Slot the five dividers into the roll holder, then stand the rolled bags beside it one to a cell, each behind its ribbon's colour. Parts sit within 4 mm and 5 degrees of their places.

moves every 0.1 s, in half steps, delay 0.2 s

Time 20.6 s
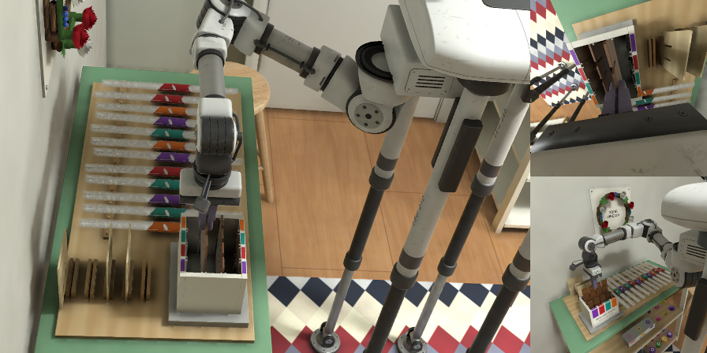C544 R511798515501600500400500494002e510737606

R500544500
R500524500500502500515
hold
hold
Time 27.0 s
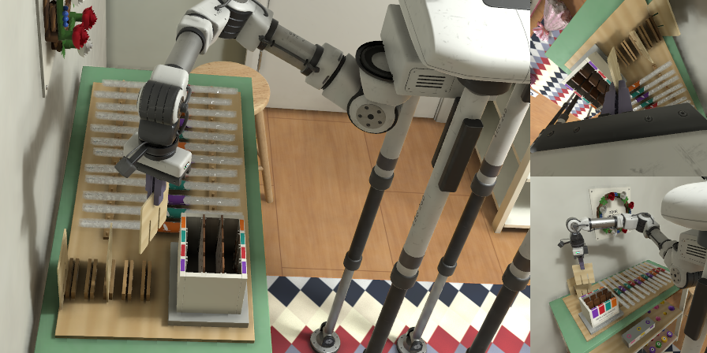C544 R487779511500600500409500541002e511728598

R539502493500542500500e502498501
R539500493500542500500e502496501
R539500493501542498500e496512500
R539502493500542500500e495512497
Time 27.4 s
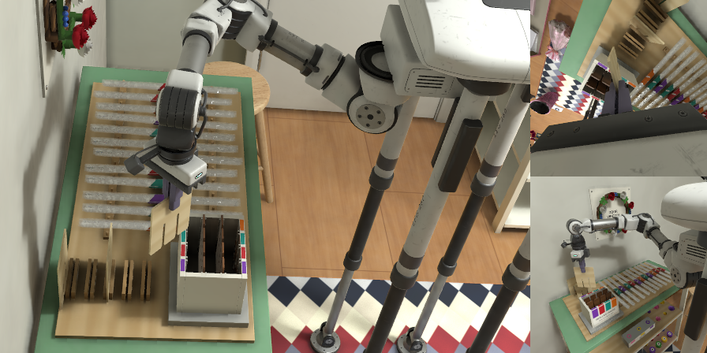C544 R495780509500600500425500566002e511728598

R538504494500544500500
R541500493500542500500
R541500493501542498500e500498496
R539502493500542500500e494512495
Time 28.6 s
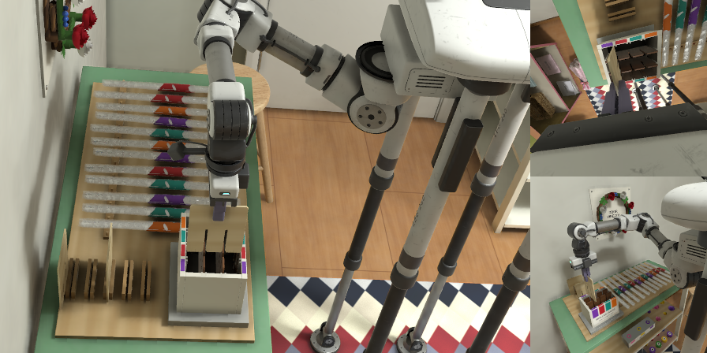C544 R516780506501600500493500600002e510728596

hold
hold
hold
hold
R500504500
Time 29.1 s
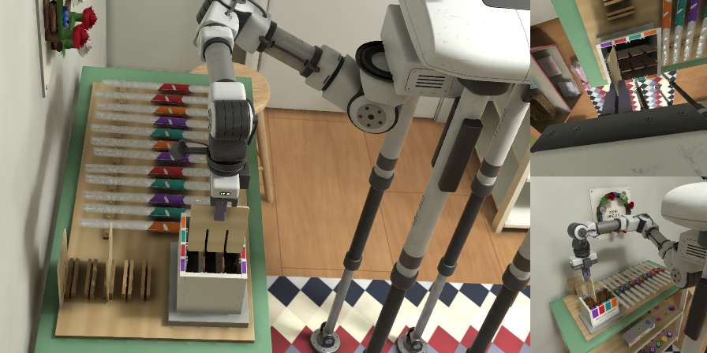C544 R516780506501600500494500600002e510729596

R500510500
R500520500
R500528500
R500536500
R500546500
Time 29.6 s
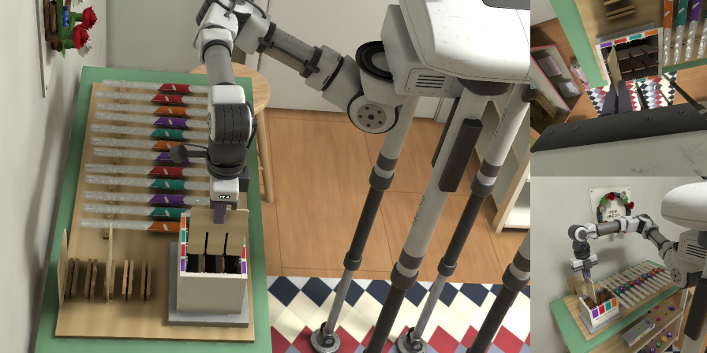C544 R516783506501600500494500600002e510729596

R500560500
R499576502
R500590500
R500594500
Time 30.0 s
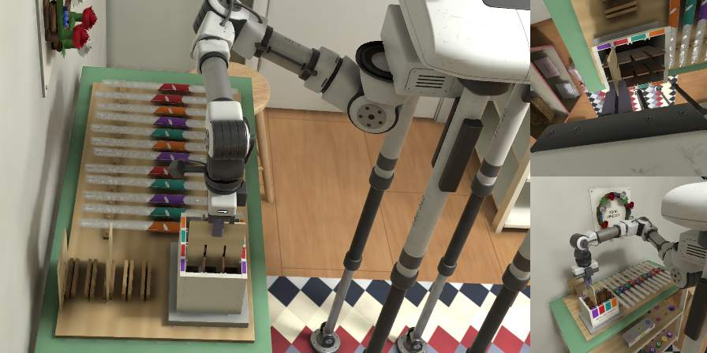C544 R516793506501600500494500600002e509733596

R500584500
R500566500
R500540500e495524497
R500522500500500500515e496518498
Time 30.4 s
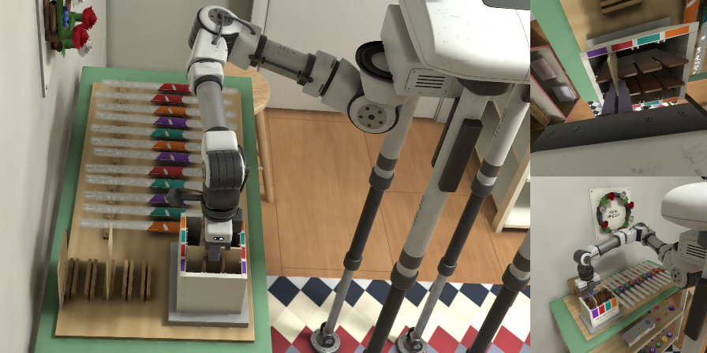C544 R516811506502600500494500600002e506741596

hold
hold
hold
hold
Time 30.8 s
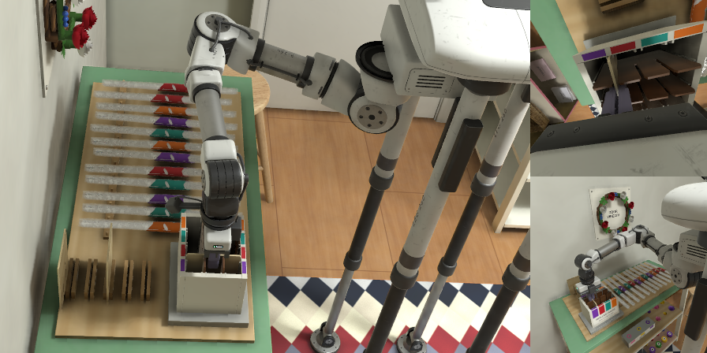C544 R516815506501600500494500600002e506744595

hold
hold
hold
hold
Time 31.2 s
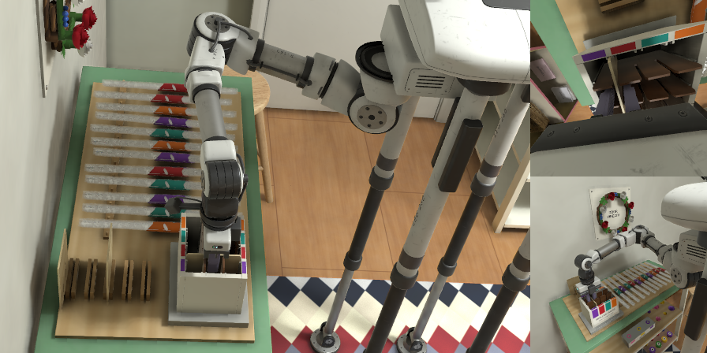C544 R516815506501600500494500600017e506744595

hold
R500486500
R500470500
R497444501500498500500
R495430502500494500503
R486434502500486500500
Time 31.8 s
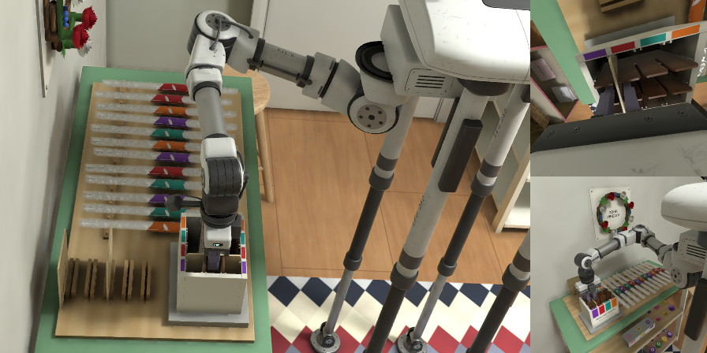C544 R516812506502600500494500600017e506743596

R476452504500478500500
R464478505500470500500
R457496506500464500500
R453506506500460500500
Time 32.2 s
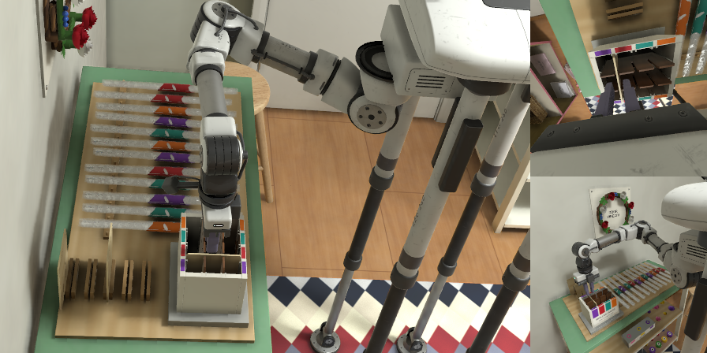C544 R514800507501600500485500599017e507738597

R453506506500458500500
R453506506500458500500
R454506507499458502500
R454506507499458502500
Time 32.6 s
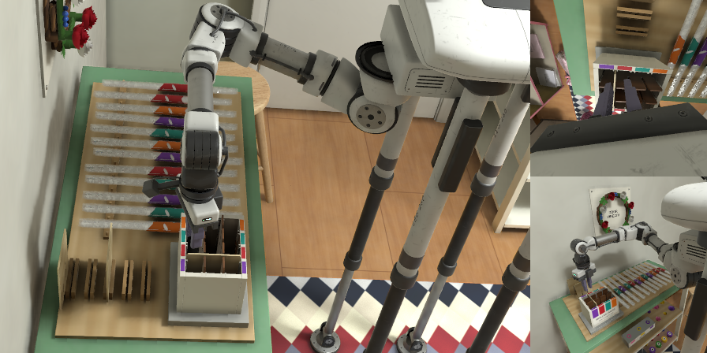C544 R505800508501600500460500592020e507741598

R453506506500458500500
R453506506500458500500
R453508506500458500500
R454506507499460502500
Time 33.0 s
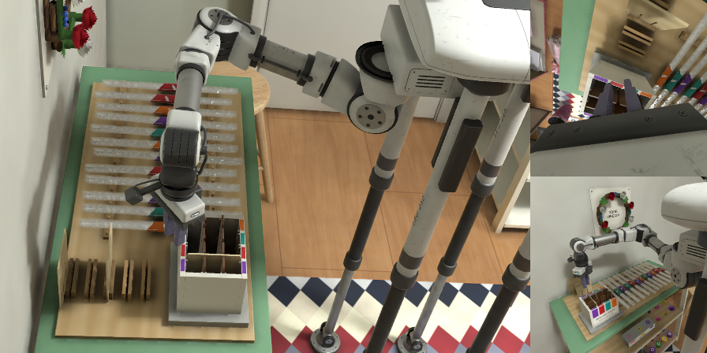C544 R495801509501600500435500576020e506744599

R454506507500460500500
R453506506500458500500
R453506506500458500500
R453506506499458502500
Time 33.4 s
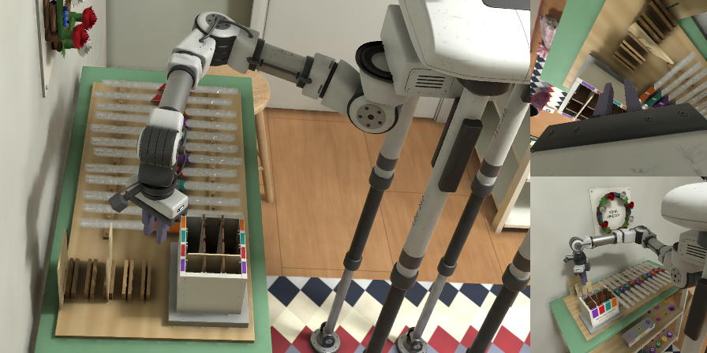C544 R486802510501600500416501555020e506746598

R454506507499458502500
R454506504500458500500
R454506504500460500500
R457506506500462500500
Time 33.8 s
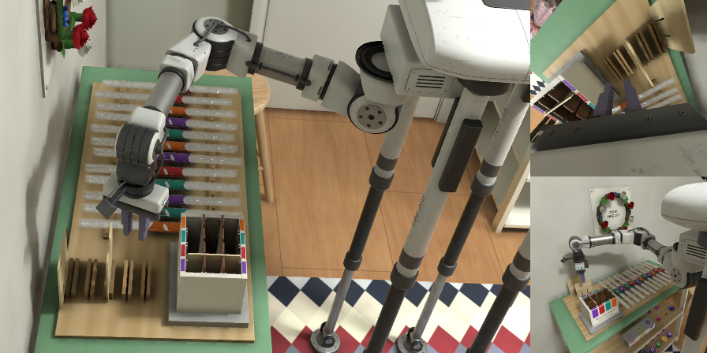C544 R477803511500600500404500528020e505748597

R462506506499466502500
R471504504499474502500
R481502502500482500500
R490500502
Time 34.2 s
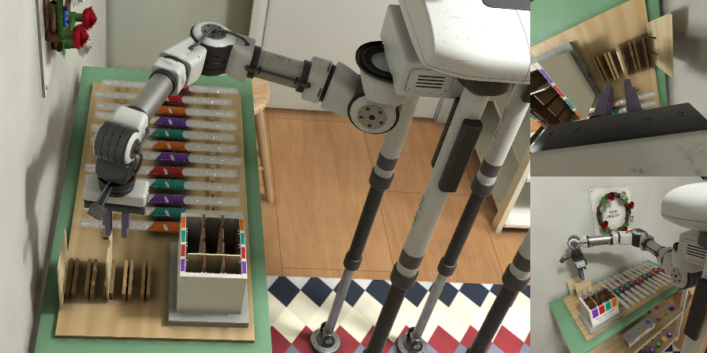C544 R468805512500600500400500502020e504750595

hold
hold
hold
hold
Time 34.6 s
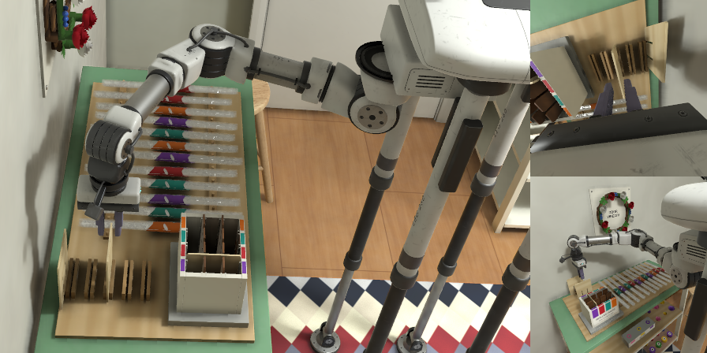C544 R465805512501600500400501494020e504750594

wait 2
R500516500
R500536500
R500560500
R500568500
R500556500e500534504
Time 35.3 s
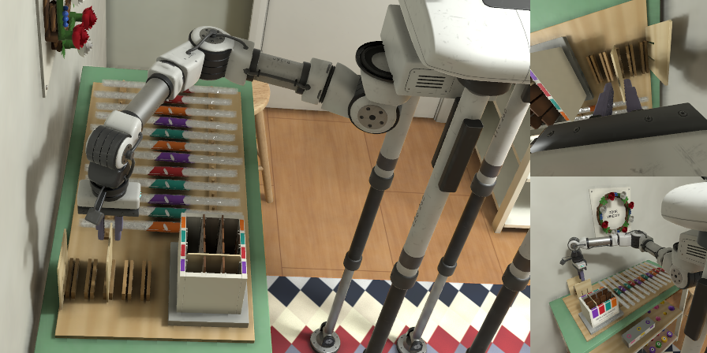C544 R465809512500600500400500494020e504752594

R500534500e499528502
R500514500e496514503
hold
hold
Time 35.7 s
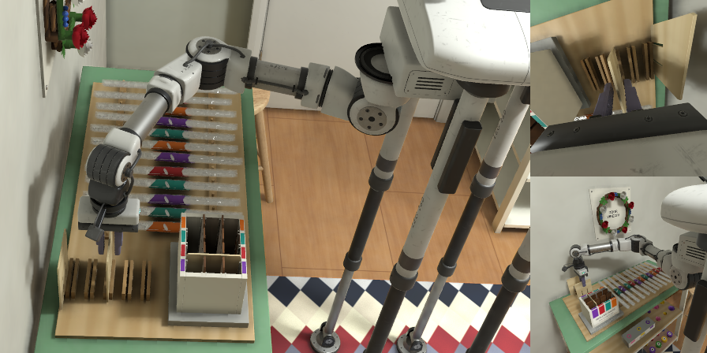C544 R465819512501600500400501494020e504759594

R500500500500500500480
hold
hold
hold
hold
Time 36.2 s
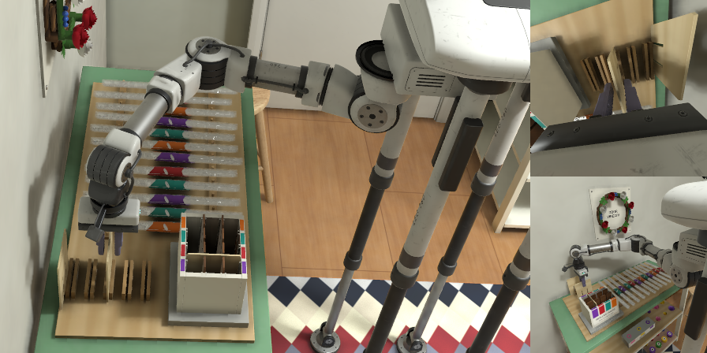C544 R465819512500600500400500494020e504759594

hold
hold
hold
R500492500
R500480500
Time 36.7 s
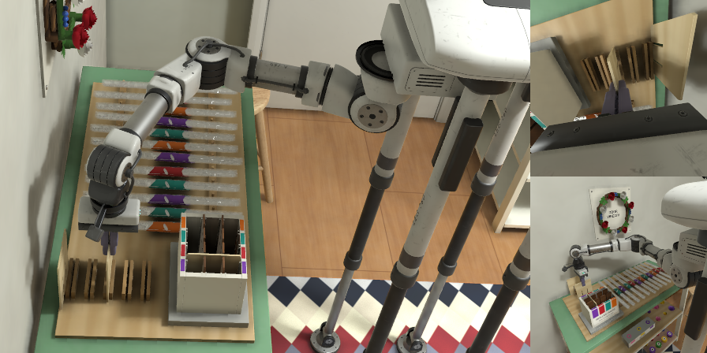C544 R465819512500600500400500494002e504759594

R500454500
R500428500
R500402500
R500388500
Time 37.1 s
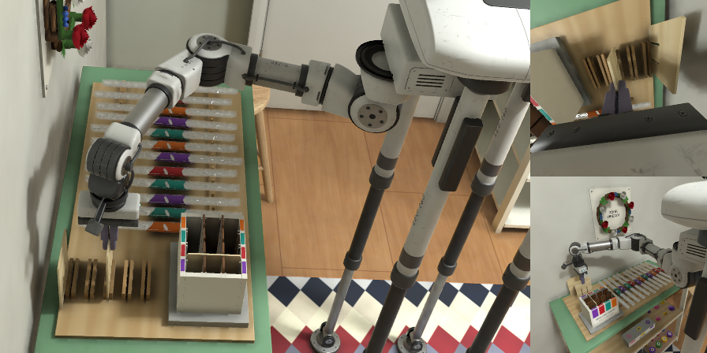C544 R465813512500600500400500494002e504757594

R500384500
R503388499500502500500
R512406499500510500500
R521430502500520500500
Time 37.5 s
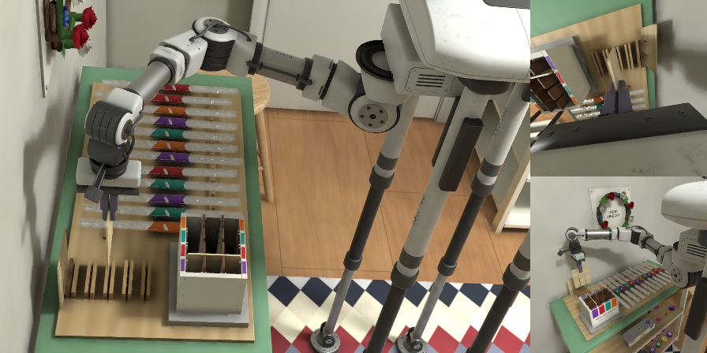C544 R465791512500600500400500494002e505746593

R532462502500530500500
R538486503500536500500
R546498502500540500500
R547502503500542500500
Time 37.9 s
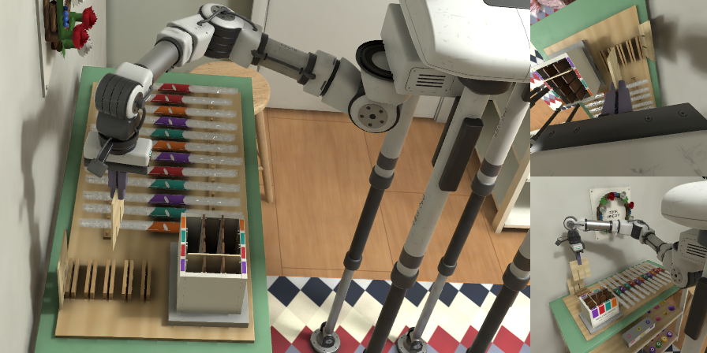C544 R470779513500600500400500510002e507738593

R547502503500542500500
R547502503501542498500
R546502502501542498500
R548502501500542500500
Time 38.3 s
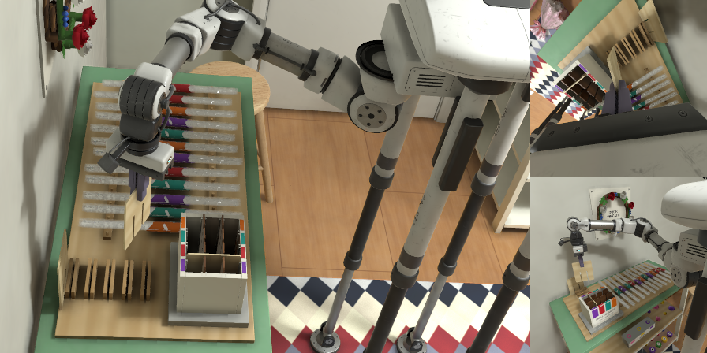C544 R480779513500600500407500537002e508736598

R548502501500542500500
R547500503500544500500
R546500502498544499500
R547500503500542500500
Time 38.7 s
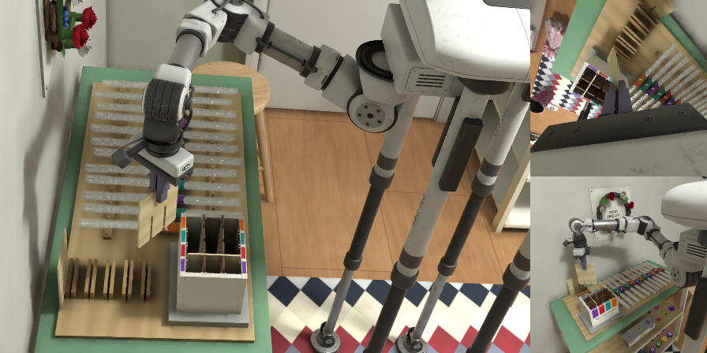C544 R489780514500600500422500563002e510733601

R547502503501542498500
R548502501501542498500
R547502501500542500500
R548502501500542500500e503502508
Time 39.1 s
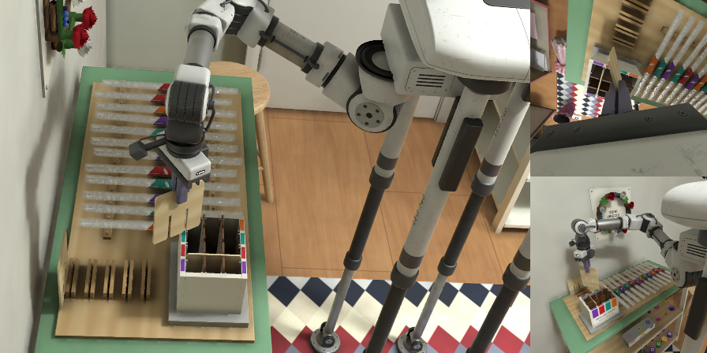C544 R498780514500600500444500583002e512729603

R547500503500542500500e496518507
R547502503501542498500e499510506
R544500501500540500500e505494504
R539500502500536500500e501500503
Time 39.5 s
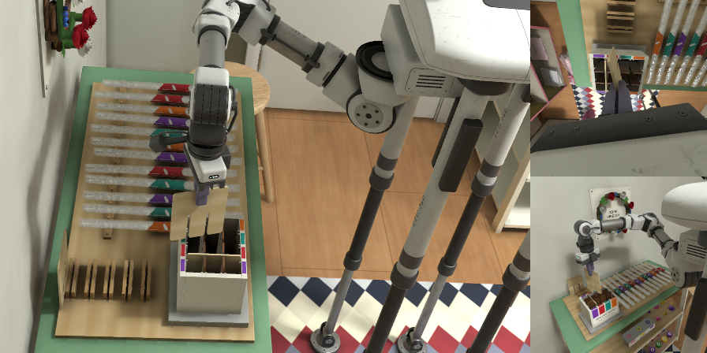C544 R508780515500600500470500595002e512729605

R529500501500526500500e495512502
R517502502501516498500e492518498
R509502500
hold
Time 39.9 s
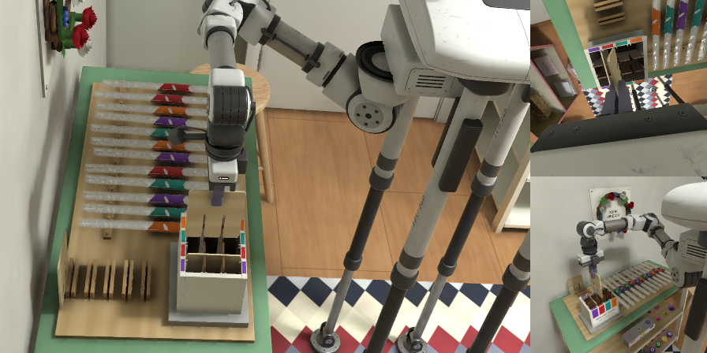C544 R515780515500600500492500600002e512729606

R500500500500500500500
hold
hold
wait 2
R500504500
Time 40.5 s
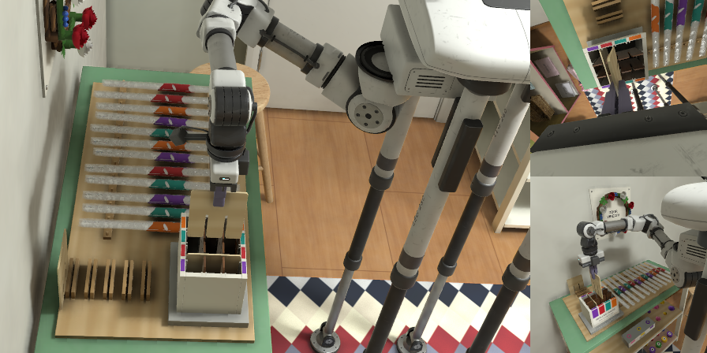C544 R516781515501600500494500600002e512731605

R500510500
R500520500
R500528500
R500536500
R500544500
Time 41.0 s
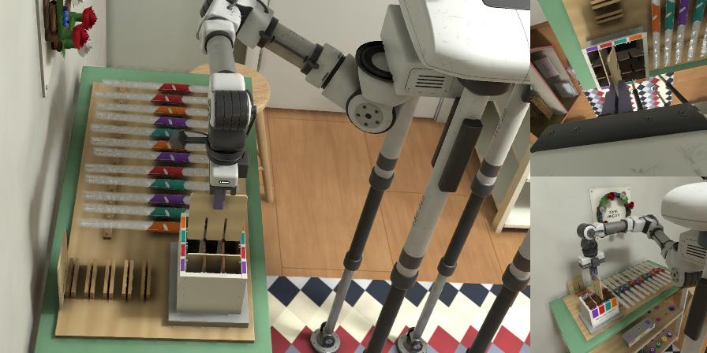C544 R516783516501600501494500600002e512731606

R500560500
R500576500
R500590500
R500592500e487548503
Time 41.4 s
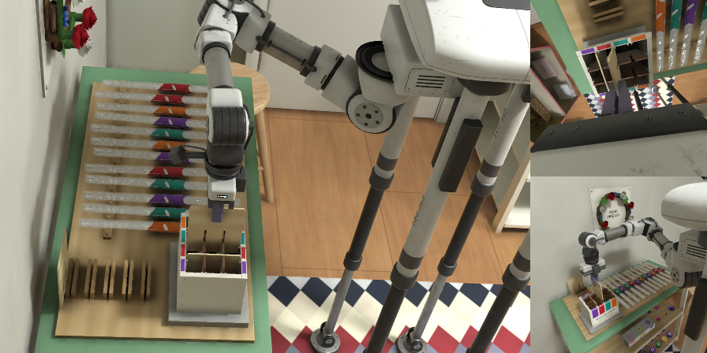C544 R516793515501600500494500600002e510735606

R500582500
R502566501
R502542501
R500522500500500500515
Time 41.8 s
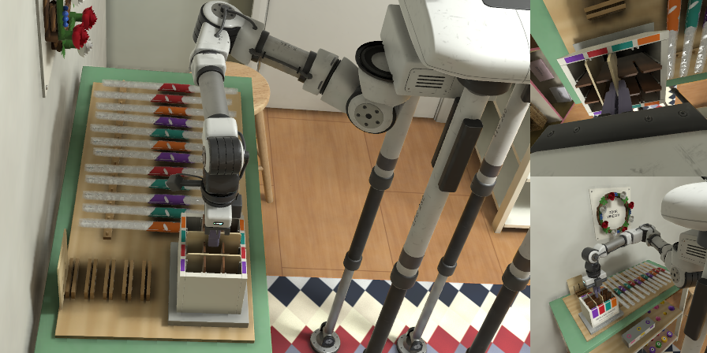C544 R516811515501600500494500600002e508744605

hold
R500502500
hold
hold
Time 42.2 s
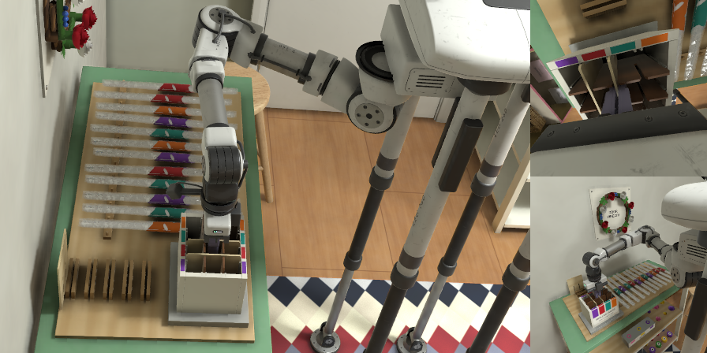C544 R516815515501600500494500600002e508746605

hold
hold
hold
hold
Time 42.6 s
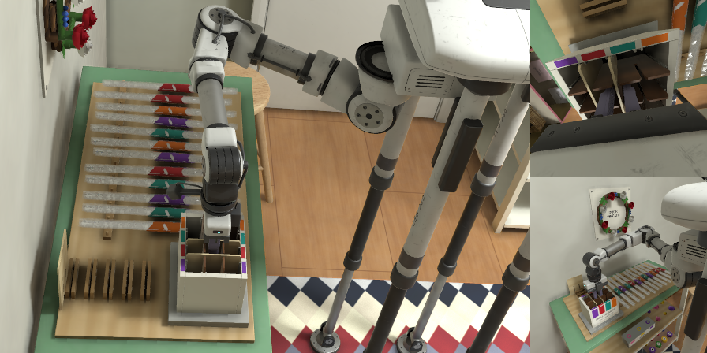C544 R516815516501600500494500600017e508746605

R500486500
R500470500
R496444498
R492430498500496500503
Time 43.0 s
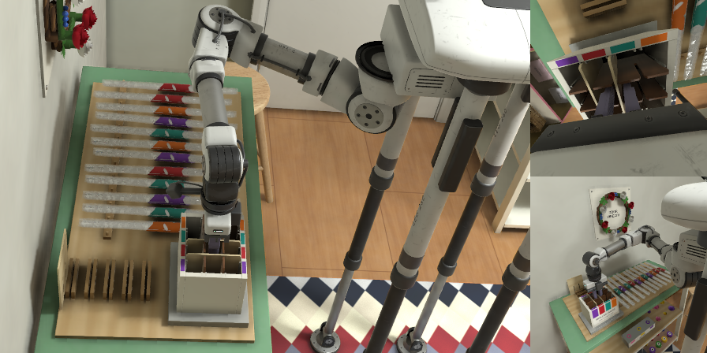C544 R516813516501600500494500600017e508746605

R479434498500486500500
R466452497500478500500
R450476493500470500500
R439494492500462500500
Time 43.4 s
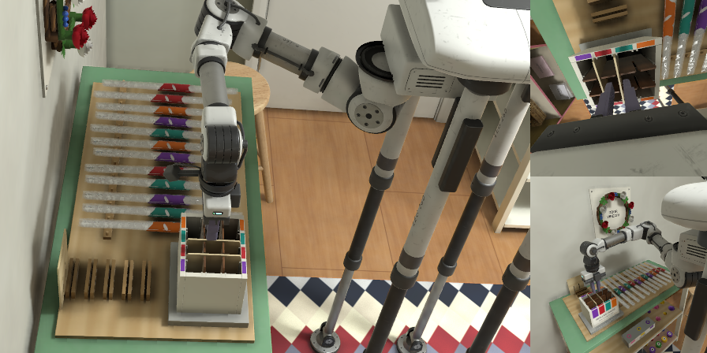C544 R513801515501600500488500599017e509740606

R435506492501458503500
R435508492501458503500
R436506491501460503500
R436506491500460500500
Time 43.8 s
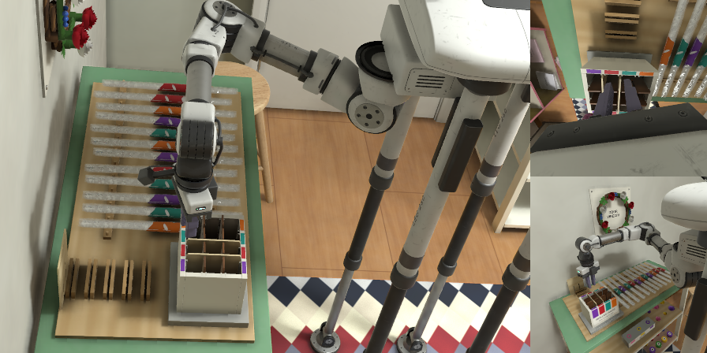C544 R501800514500600501463499593020e508742604

R436506491500458500500
R435508492499458502500
R435506492501458503500
R435506492501460503500
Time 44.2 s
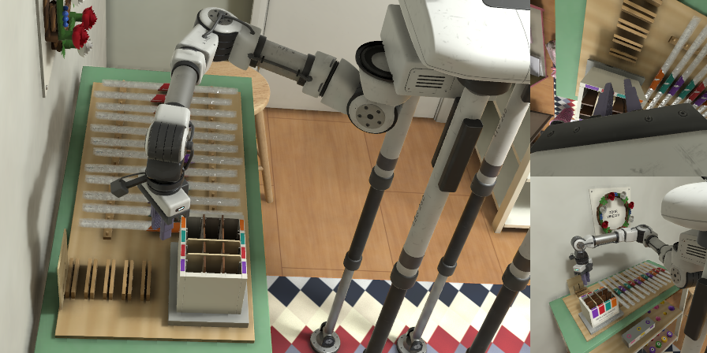C544 R488801512500600501438500579020e507745601

R436506491499458502500
R435506492499458502500
R436506491501458503500
R436506491502460501500
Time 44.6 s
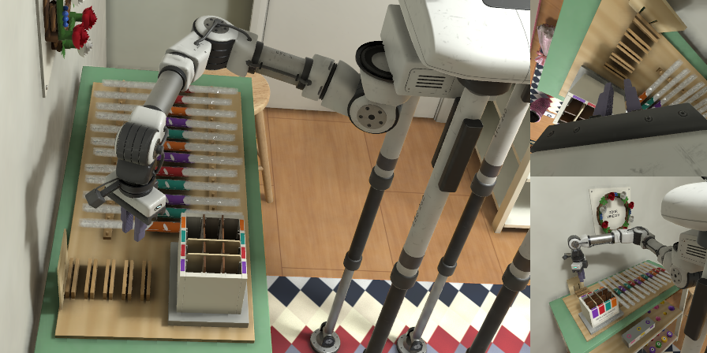C544 R477802510499600501421499561020e505747596

R436506491500460500500
R435506492499458502500
R435506492501458503500
R436506491501458503500
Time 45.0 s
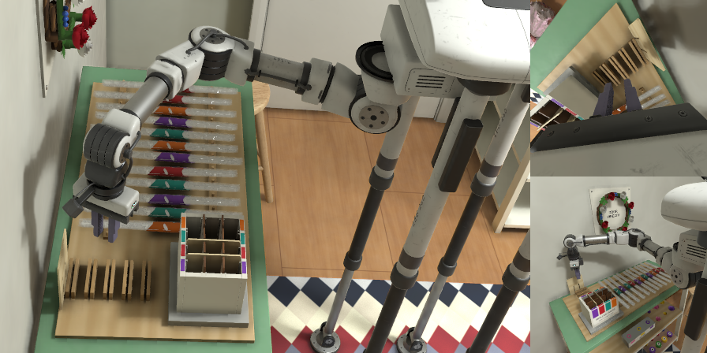C544 R464803508499600501407499537020e504749590

R440504491499462502500
R445504493499466502500
R460504496499474502500
R473502496501482503500
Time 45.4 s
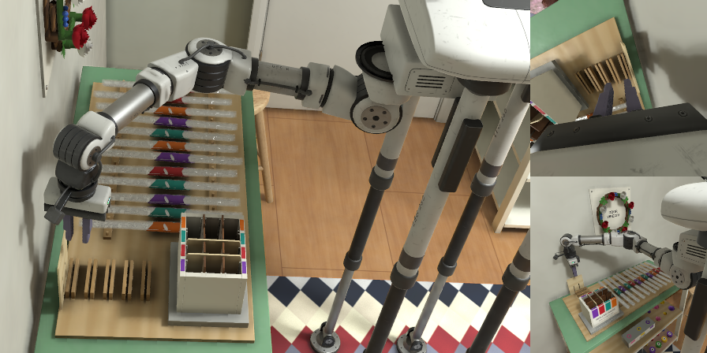C544 R450804506497600499400498506020e503751582

R487500498
hold
R500500500500500500500
hold
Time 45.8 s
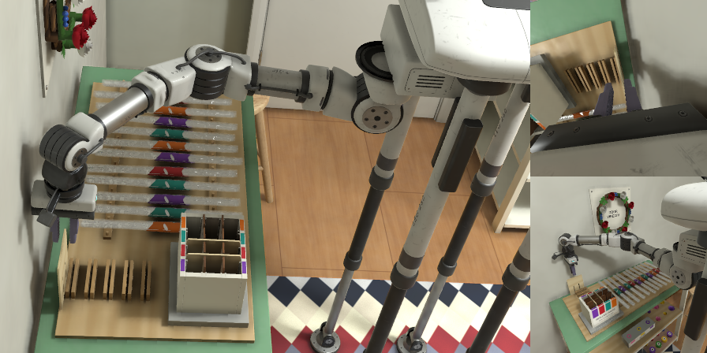C544 R445805506496600500400496495020e503751577

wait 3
R498516499
R498536499
R497558501
R497568501
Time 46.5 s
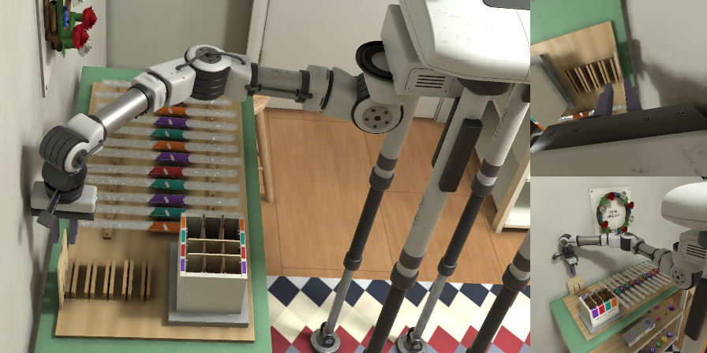C544 R445807505496600500400496495020e503752577

R497556501
R500536500
hold
R500504500
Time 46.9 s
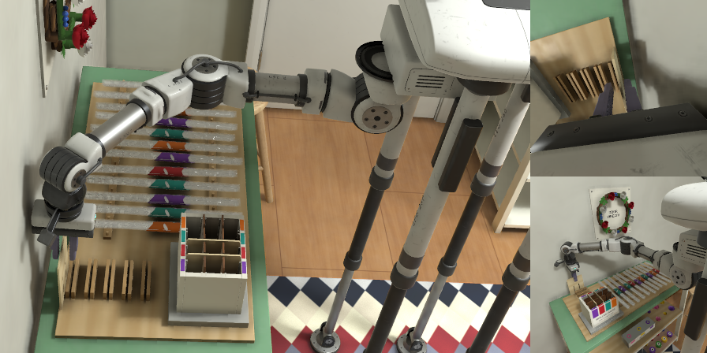C544 R444818506497600500400497495020e503758577

hold
R500500500500500500480
R500500500
hold
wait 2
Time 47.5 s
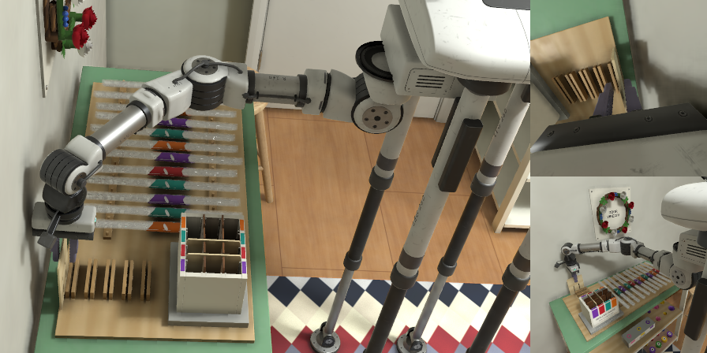C544 R444819506497600500400496495020e503758577

hold
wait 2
R501492498
R501480498
R503454499
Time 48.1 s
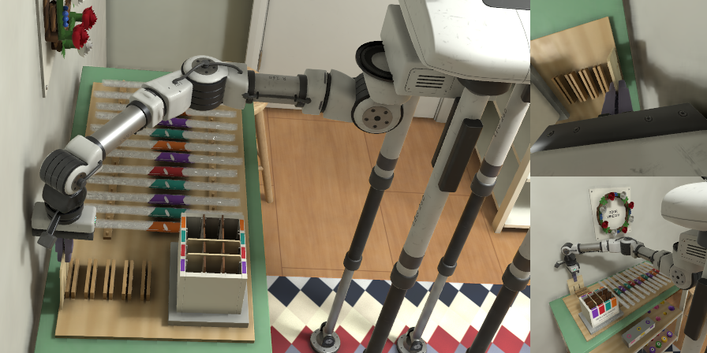C544 R444819506496600500400496495002e503758577

R502430501
R502404501
R504390502
R506382501
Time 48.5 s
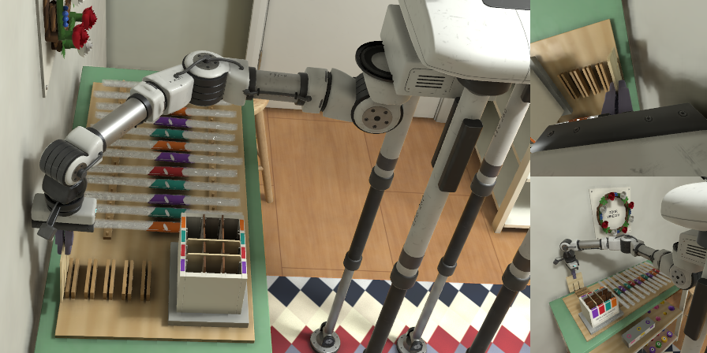C544 R445811505496600499400496495002e503754577

R510388503500502500500
R519406503498510499500
R530432508499518497500
R545460513501528498500e504484533
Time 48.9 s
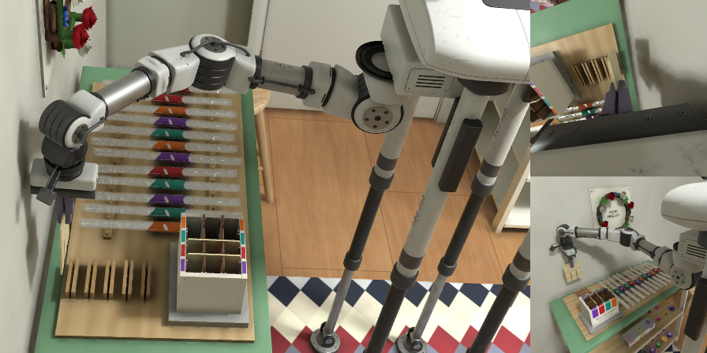C544 R446789506496600499400496496002e504743576

R556484517501536498500
R563496517500542500500
R565500518498542499500
R565502517499542497500
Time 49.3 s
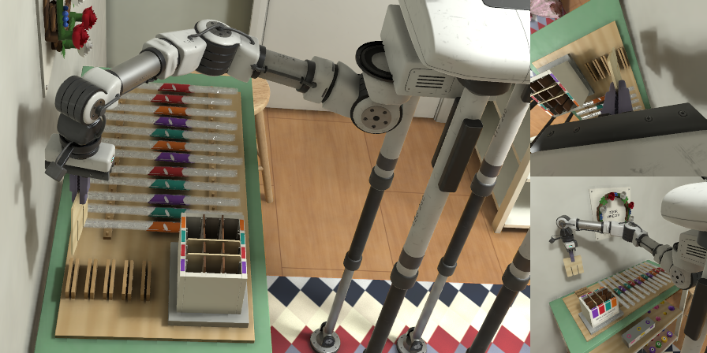C544 R454779508497600500401497513002e505739582

R565504517499542497500
R565502517499542497500
R565500518501542498500
R565500518499544497500
